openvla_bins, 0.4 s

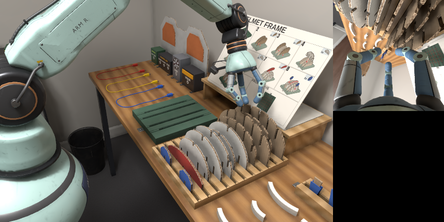R 248 -33 830, 21 98 6, 90 -22 38, 37, tips 0 -27 147, 22 13 146, -23 13 146. Base. Camera 587, -1 -85 -53

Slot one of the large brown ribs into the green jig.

131 137 150 125 127 120 69 128 128 128 128 128 128 128 128 128 128 128 128
